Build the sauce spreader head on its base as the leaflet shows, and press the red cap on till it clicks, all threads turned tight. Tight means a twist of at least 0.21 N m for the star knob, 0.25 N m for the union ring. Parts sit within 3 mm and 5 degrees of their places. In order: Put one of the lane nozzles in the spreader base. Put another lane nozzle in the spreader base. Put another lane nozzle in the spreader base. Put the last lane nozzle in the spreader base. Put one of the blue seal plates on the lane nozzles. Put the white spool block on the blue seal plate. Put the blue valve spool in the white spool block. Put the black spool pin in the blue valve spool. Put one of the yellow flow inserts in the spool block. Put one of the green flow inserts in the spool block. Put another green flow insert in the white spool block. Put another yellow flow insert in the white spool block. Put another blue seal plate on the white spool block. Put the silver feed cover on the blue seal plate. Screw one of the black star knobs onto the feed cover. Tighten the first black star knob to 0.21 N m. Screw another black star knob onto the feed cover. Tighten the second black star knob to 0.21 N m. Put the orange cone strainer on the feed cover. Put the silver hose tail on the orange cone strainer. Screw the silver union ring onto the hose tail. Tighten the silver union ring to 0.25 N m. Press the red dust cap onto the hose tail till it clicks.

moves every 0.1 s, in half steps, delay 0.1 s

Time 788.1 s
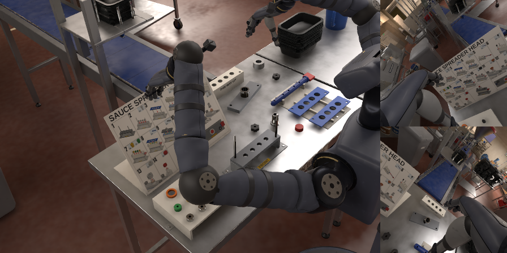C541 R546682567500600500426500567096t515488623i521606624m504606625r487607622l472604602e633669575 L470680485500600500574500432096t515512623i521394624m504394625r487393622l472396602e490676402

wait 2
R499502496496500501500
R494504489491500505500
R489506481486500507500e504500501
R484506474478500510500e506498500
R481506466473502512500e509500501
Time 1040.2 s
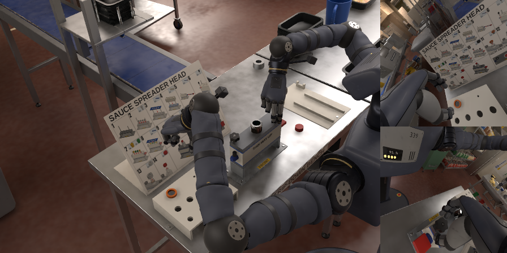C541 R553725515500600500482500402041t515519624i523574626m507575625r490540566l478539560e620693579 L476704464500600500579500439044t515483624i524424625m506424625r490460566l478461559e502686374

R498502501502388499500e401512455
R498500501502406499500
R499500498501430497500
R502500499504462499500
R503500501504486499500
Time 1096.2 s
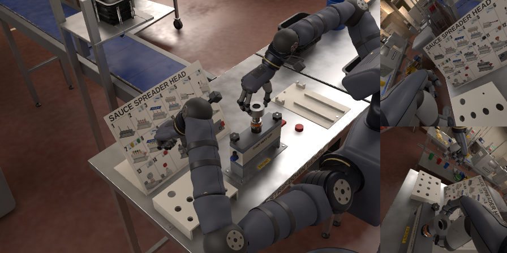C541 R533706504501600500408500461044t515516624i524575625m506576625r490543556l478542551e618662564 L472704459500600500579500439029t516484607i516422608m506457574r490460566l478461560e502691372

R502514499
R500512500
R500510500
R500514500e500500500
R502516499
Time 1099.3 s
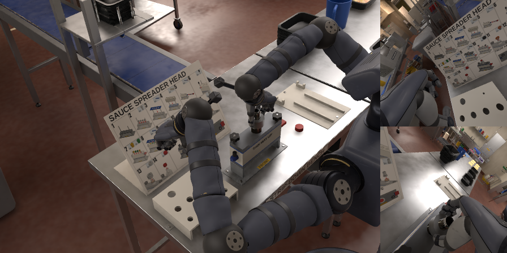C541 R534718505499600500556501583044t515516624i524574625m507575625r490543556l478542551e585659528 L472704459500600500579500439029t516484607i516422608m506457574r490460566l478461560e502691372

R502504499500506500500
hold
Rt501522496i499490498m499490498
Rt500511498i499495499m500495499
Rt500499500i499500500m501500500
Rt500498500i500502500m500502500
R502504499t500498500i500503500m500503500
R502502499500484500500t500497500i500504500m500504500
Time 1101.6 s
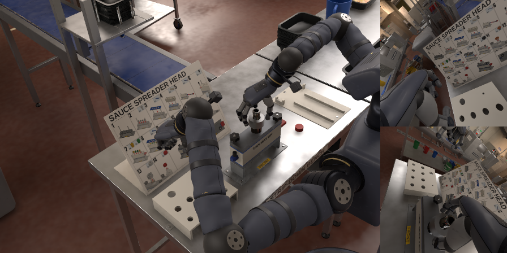C541 R534718504500600501402500482058t515510624i524583625m507583625r490540566l479539559e610680571 L472704459500600500579500439029t516484607i516422608m506457574r490460566l478461560e502691372

R500502500500400500500
R500502500500396500500
R500502500500390500500
R500500500499388498500
R500500500499390498500
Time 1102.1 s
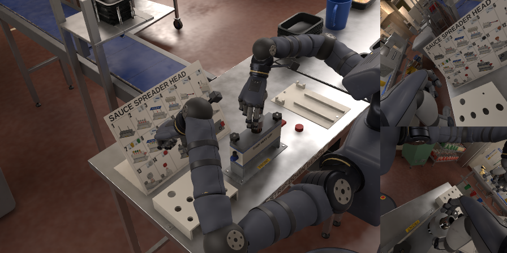C541 R534718504500600501467500406058t515510624i524584625m507584625r490540566l478539560e599698570 L472704459500600500579500439029t516484607i516422608m506457574r490460566l478461560e502691372

R502502499500390500500e428486437
R502502499500394500500e446458439
R502498499502414499500e459450445
R500498500502440499500e472458457
R500498500502468499500
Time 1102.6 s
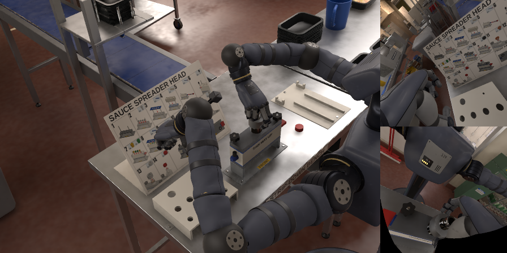C541 R534719504500600499558499418058t515510624i524584625m507584625r490540566l478539560e583695555 L472704459500600500579500439029t516484607i516422608m506457574r490460566l478461560e502691372

R501500502
hold
hold
Rt500505500i499495500m500495500
hold
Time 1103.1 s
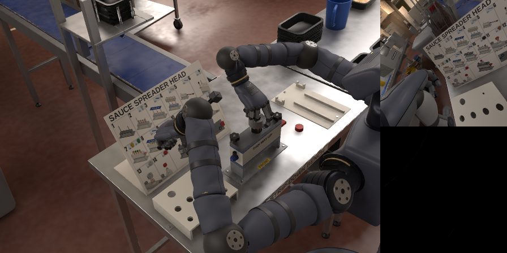C541 R534719504500600500569500427058t515510624i524584625m507584625r490540566l478539560e581692552 L472704459500600500579500439029t516484607i516422608m506457574r490460566l478461560e502691372

Rt500505500i500495500m500495500
Rt500499500i500495500m500495500
Rt500499500i500495500m500495500
R502498499500502500500i500495500m500501500
R500498500501524502500t501505500i500498500m500499500
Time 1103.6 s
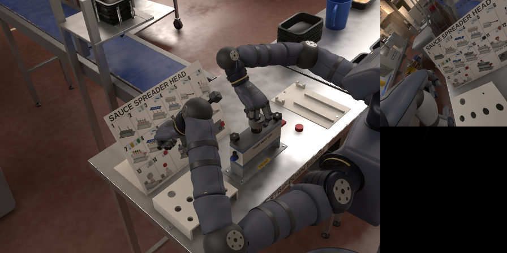C541 R534719504500600500569500427048t515513624i524576625m507577625r490540566l478539560e581692552 L472704459500600500579500439029t516484607i516422608m506457574r490460566l478461560e502691372

R498500501501552502500t501515498i499495499m500495498r500500498l501501498e535494536
R501500502500582500500t502522496i499492498m499490497r500500497
R503500501500602500500t502522496i499490498r500500497l501501497e575488566
R503500501498612501500t503522496i499488498m500490498r500500497
R502498499498612501500i499487498r500500497l500500498e590468554
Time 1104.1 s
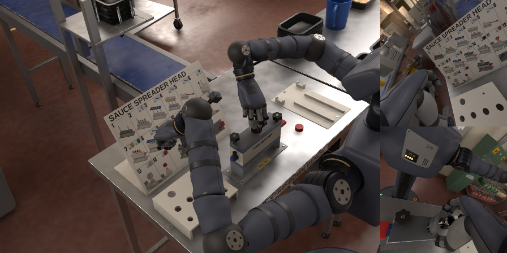C541 R534719504500600501520501402044t514516624i524575625m506575624r490540563l479540557e592691563 L472704459500600500579500439029t516484607i516422608m506457574r490460566l478461560e502691372

R502498499498610501500r500500497l500500498
R502500499499610503500r500500497l500500498e583428517
R504498499501604502500
R504498499501598502500t505522496r500501497l500501498
R502500499498594501500e541400455
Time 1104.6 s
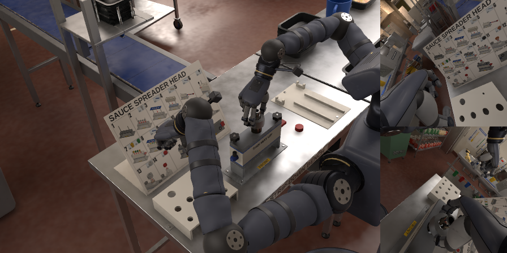C541 R534719504500600501428501431044t513516624i524575625m507575625r490540559l479540554e613675570 L472704459500600500579500439029t516484607i516422608m506457574r490460566l478461560e502691372

R502498499498592501500
R503498497500592500500m499489497r500501499l500501498
R503500497502598499500e498404401
R501500497502606499500
R501498497503610501500i498487497r499501499
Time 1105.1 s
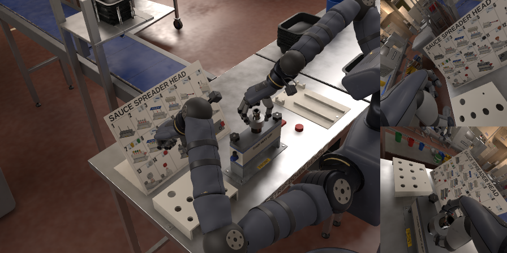C541 R534719504500600499401501511044t514516624i524575626m506575625r490542557l478542551e619650553 L472704459500600500579500439029t516484607i516422608m506457574r490460566l478461560e502691372

R501498497503612501500e447464396
R499500498502614499500e429494417
R499498498502614499500e416520444
R499498498502614499500e405546473
R499498498500614500500e400570494
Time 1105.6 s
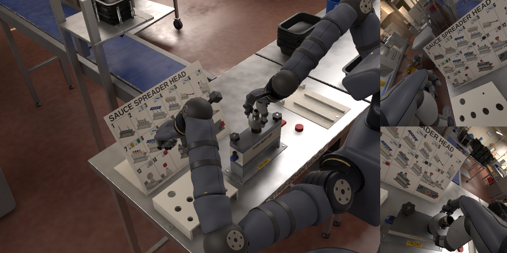C541 R534719504499600500458500591044t515516624i524575625m506575625r489542556l478542551e604643530 L472704459500600500579500439029t516484607i516422608m506457574r490460566l478461560e502691372

R499498498500614500500e409576497
R500498500501612497500e428564488
R500498500501596497500
R500498500502572499500e479512471
R500498500500542500500
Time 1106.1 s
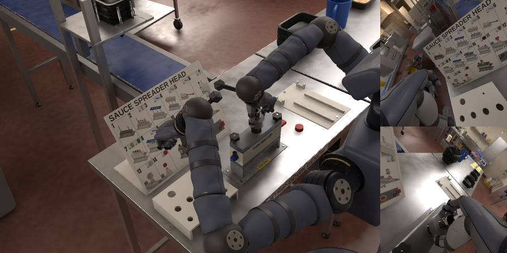C541 R534719504500600500554500584044t515516624i524575625m506575625r489542556l478542551e584659527 L472704459500600500579500439029t516484607i516422608m506457574r490460566l478461560e502691372

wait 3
Rt502518497i499490498m500492498
R500498500t501507499i499496499m500497499
Rt500499500i500501500m500501500
R500498500500496500500t500498500i500502500m500502500
R500498500500476500500t500497500i500503500m500503500
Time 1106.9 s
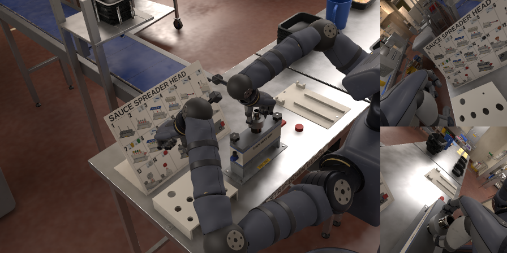C541 R534719504500600500568500573046t515515624i524576625m506576625r489542556l478542551e583659525 L472704459500600500579500439029t516484607i516422608m506457574r490460566l478461560e502691372

R500498500500450500500t500496500i500504500m500504500e508498521
R500500500500422500500t500496500i500505500m500506500r500498503l500499501
R500500500500400500500r500498506l501498505
R502500499502392499500r501498506l501499504
R502498499500392500500m501501500r500500503l501498504e552486555
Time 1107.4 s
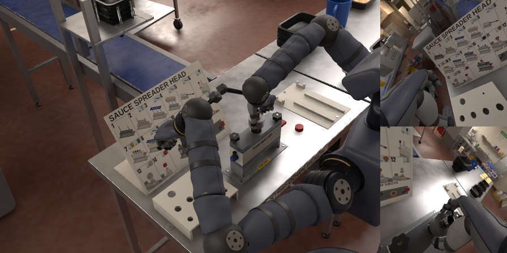C541 R534719504500600500520500598057t515510624i524582625m506583625r490541559l478541553e587658532 L472704459500600500579500439029t516484607i516422608m506457574r490460566l478461560e502691372

R502500499500392500500r500500502l500499504
R502498499500390500500r500500502l500499504
R501500502500390500500t500501500r500500502l500500502
R501500502500390500500r500500502l501500501
R501502502500392500500r500500502
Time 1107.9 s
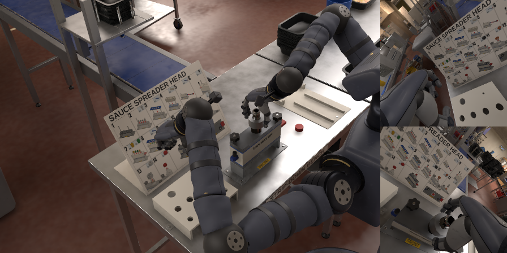C541 R534718504500600500427500568058t515510624i524583625m507584625r490540564l478539559e601660551 L472704459500600500579500439029t516484607i516422608m506457574r490460566l478461560e502691372

R502502499498392501500
R502502499497396499500e535576568
R501500502499398498500
R499500503499400498500
R498502501497402499500e480588522
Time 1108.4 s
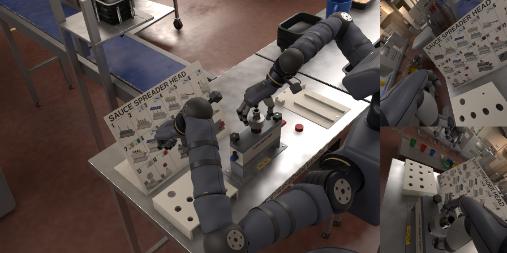C541 R534718504500600501403500476058t515510624i524583625m507584625r490540566l479539559e610679570 L472704459500600500579500439029t516484607i516422608m506457574r490460566l478461560e502691372

R498502501497398499500
R500502500499392498500
R500500500500390500500
R500500500500390500500
R500500500500390500500e425518446
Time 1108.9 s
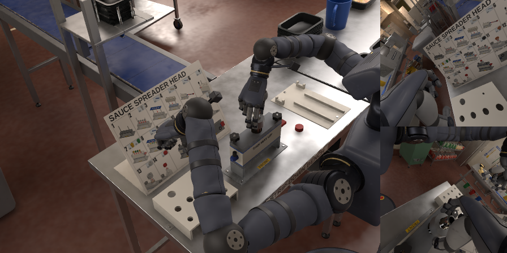C541 R534718504500600500464500407058t515510624i524583625m507584625r490540566l479539559e599698570 L472704459500600500579500439029t516484607i516422608m506457574r490460566l478461560e502691372

R500502500500390500500e429490439
R500500500502402499500e445466441
R501498497502422499500e460452449
R502498499502450499500e477462466
hold
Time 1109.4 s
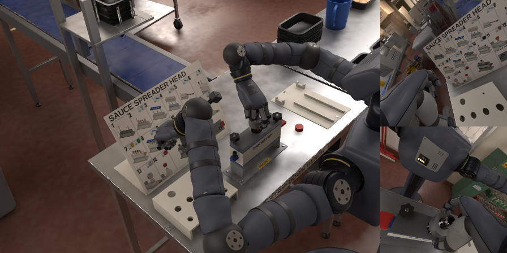C541 R534719504500600499552500415058t515510624i524583625m507584625r490540566l479539559e584695556 L472704459500600500579500439029t516484607i516422608m506457574r490460566l478461560e502691372

R501500502502496499500
hold
R500500500t500501500i500499500m500499500
Rt500505500i500495500m500495500
hold
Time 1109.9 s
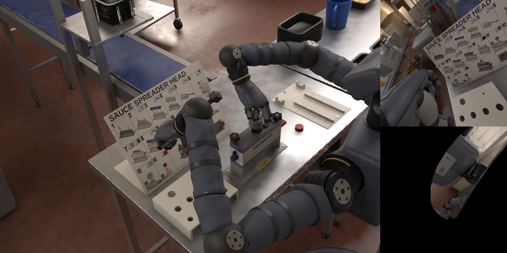C541 R534718504500600500560500420057t515511624i524583625m507583625r490540566l479539559e582693554 L472704459500600500579500439029t516484607i516422608m506457574r490460566l478461560e502691372

Rt500505500i500495500m500495500
Rt500499500i500495500m500495500
Ri500495500m500495500
Rt500501500i500499500m499500500
R500500500500516500500t501510499i500497499m500497499r500500499
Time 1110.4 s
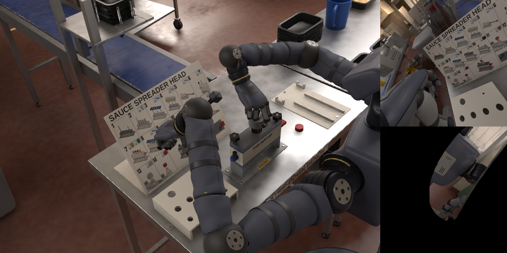C541 R534719504500600500560500420048t515513624i524576625m507577625r490540566l479539559e582693554 L472704459500600500579500439029t516484607i516422608m506457574r490460566l478461560e502691372

R501500502500542500500t501519498i499493499m500493498r500500497l500500498
R501500502500572500500t502523496i499490498m500490497l501500497e552492549
R502498499501598502500t502521496r500500497
R502498499501614502500t502522496i498487498m499488497r500500497l501501497
R502500499499618503500t503522496i498488498r500500497e592464554
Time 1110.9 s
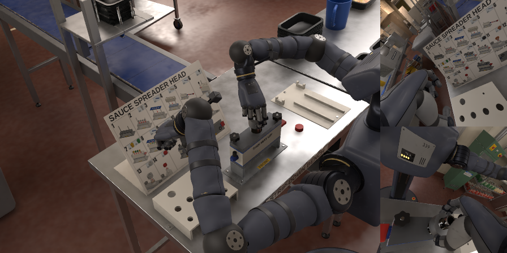C541 R534719504500600501514501401044t514516624i524575625m506576625r490540563l479539557e592692563 L472704459500600500579500439029t516484607i516422608m506457574r490460566l478461560e502691372

R500500500498614501500r500500497l500500498
R500498500498606501500r500501497l500500498e576428515
R500498500499600503500
R502498499501596502500
R502498499501596502500r500501498l500501499e535400455
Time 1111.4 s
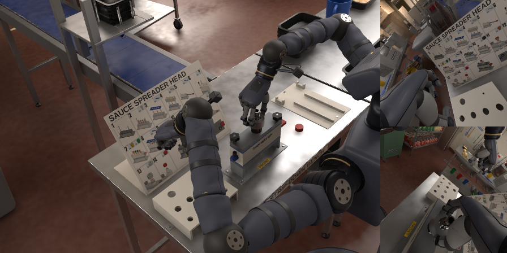C541 R534719504501600500424501436044t514516624i524575625m506575625r490541558l479540553e613677570 L472704459500600500579500439029t516484607i516422608m506457574r490460566l478461560e502691372

R502500499501596502500
R502498499501594502500e506406423
R502498499500598500500r499501499l500501499
R502500499502608499500e474420393
R502498499502616499500
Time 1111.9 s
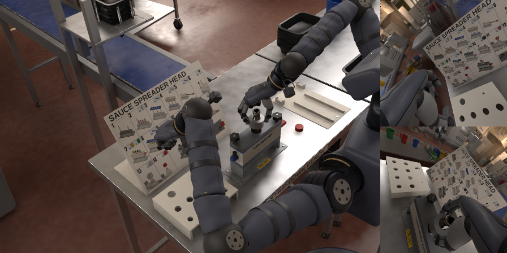C541 R534719504500600499402500518044t514517624i524575625m506576625r490542556l478541552e616653554 L472704459500600500579500439029t516484607i516422608m506457574r490460566l478461560e502691372

R502498499502618499500e450448376
R502500499502620499500e439476390
R502498499502620499500e414522440
R502498499502618499500e395566487
R500500500501618497500e395590509
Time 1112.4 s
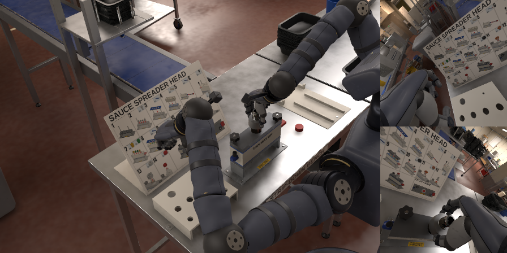C541 R534719504499600499470500595044t515517625i524575625m506576625r490542556l478541551e601645529 L472704459500600500579500439029t516484607i516422608m506457574r490460566l478461560e502691372

R502500499501612497500e418576496
R502498499501594497500
R502498499501568497500
R502498499500534500500e492502484
R502498499500510500500
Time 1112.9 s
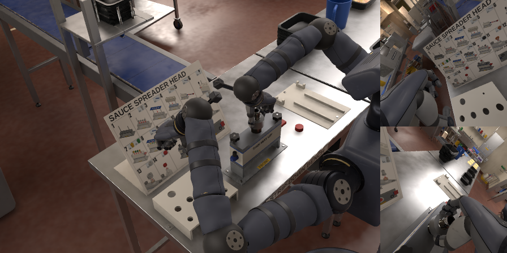C541 R534719504500600500557500582044t515516625i524575625m506576625r490542556l478541551e584659527 L472704459500600500579500439029t516484607i516422608m506457574r490460566l478461560e502691372

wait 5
R501496497
hold
hold
hold
Rt500514498i499492499m500493498r500501500
Rt500503500i500498500m500498500r500501500
Rt500499500i500501500m500501500r500499500
R502496499500496500500t500498500i500502500m500502500r500499500
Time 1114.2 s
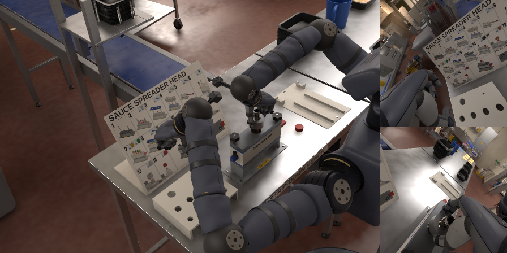C541 R534719504500600500560500580045t515516625i524576626m506576625r490543556l478541551e584659526 L472704459500600500579500439029t516484607i516422608m506457574r490460566l478461560e502691372

R502498499500476500500t500497500i500503500m500503500
R500500500500450500500t500495500i500505500m500505500r500500501l500500501
R500500500500422500500i500505500m500505500r500500503l500500503
R500500500500400500500r500499504l500499503e537484544
R503500501500392500500r500499507l501498505
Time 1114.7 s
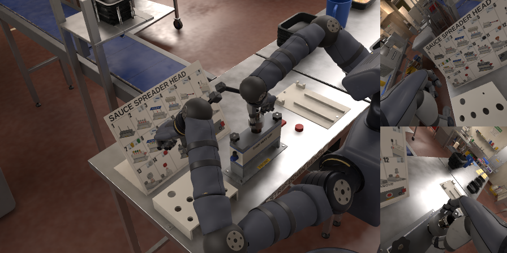C541 R534718504500600500529500596056t515511625i524582626m506582626r490542557l478541552e587657530 L472704459500600500579500439029t516484607i516422608m506457574r490460566l478461560e502691372

R503500501500392500500
R500500500500392500500t500501500m501500500r500500504l500500503e550512580
R500500500500390500500r500500502l500500502
R502500499500390500500r500500502
R503500501500390500500e554554591
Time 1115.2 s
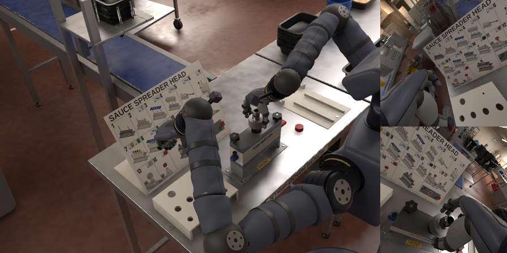C541 R534718504500600500434500575058t515510625i524583626m506583626r490541565l478540558e599659549 L472704459500600500579500439029t516484607i516422608m506457574r490460566l478461560e502691372

R501500502500392500500l501500501
R500500500498392501500
R500502500497394499500
R499502503499398498500
R499502503499402498500
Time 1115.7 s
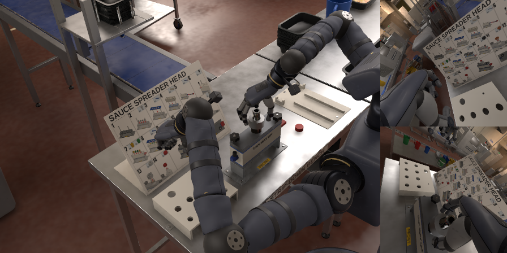C541 R534718504500600501401500483058t515510625i524583626m507583626r490541566l479539559e610677569 L472704459500600500579500439029t516484607i516422608m506457574r490460566l478461560e502691372

R500500500497402499500
R500500500497398499500
R500502500500392500500
R500502500500390500500
R499500498500390500500
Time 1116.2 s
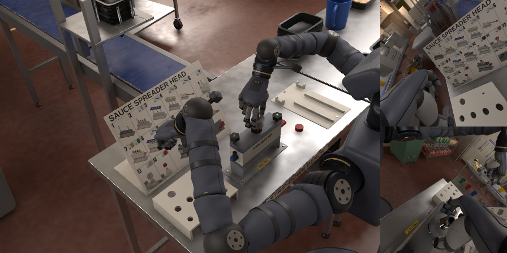C541 R534718504500600500455500411058t515510625i524583626m507583626r490541566l479539559e602696571 L472704459500600500579500439029t516484607i516422608m506457574r490460566l478461560e502691372

R499500498500390500500e423508441
R502502499502388499500e428476432
R502500499502402499500e448450438
R500500500502422499500e464448447
R501498502502452499500
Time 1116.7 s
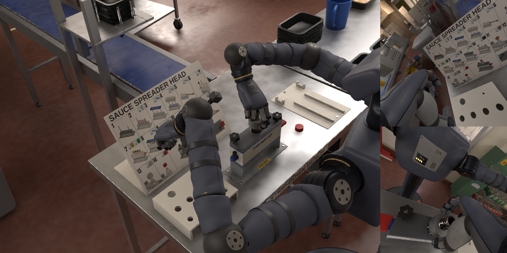C541 R534719504500600499550499414058t515510625i524583626m507583626r490541566l479539559e584696557 L472704459500600500579500439029t516484607i516422608m506457574r490460566l478461560e502691372

R501500502502480499500e489482483
R501500502
hold
hold
hold
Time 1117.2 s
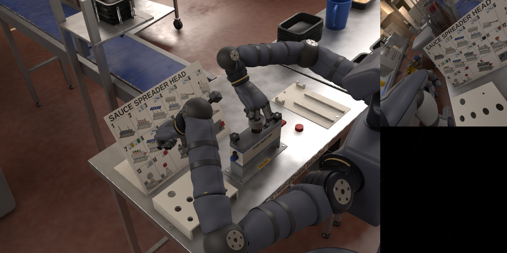C541 R534719504500600500568500427058t515510625i524583626m507583626r490541566l479539559e581691552 L472704459500600500579500439029t516484607i516422608m506457574r490460566l478461560e502691372

hold
R498502501
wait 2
Rm500499500
R502500499500498500500t500504500i500495500m500495500
hold
Rt500504500i500495500m500495500
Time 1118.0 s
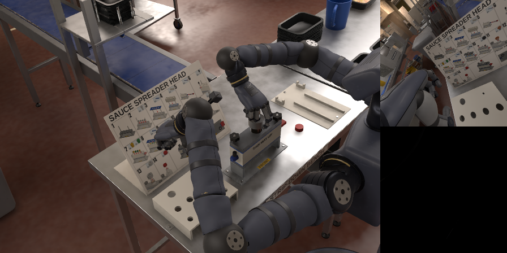C541 R534719504500600500568500427057t515511625i524583626m507583626r490541566l479539559e581691552 L472704459500600500579500439029t516484607i516422608m506457574r490460566l478461560e502691372

Rt500504500i500495500m500494500
R500498500t500499500i500494500m500494500
R500498500500504500500t500500499i500498500m500499500
R501498502500526500500t500509499i499496499m500496499r500500499l500500499
R501500502500552500500t501518497i499493498m499493497r500500497l500500497
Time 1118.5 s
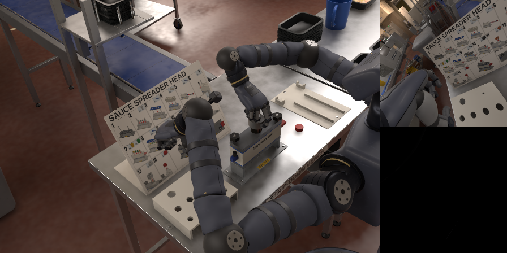C541 R534719504500600500568500426048t515513625i524576626m507576626r490541566l479539559e581691552 L472704459500600500579500439029t516484607i516422608m506457574r490460566l478461560e502691372

R501500502500580500500t502523496i499490498m499490497e554494555
R501500502501602502500i499489498r500500497l501500497
R503498501501612502500t503522496i499488498m500489497r500500497e587476564
R503498501498614501500l501501498
R503498501498612501500t504522496r500500497l500500498e588448536
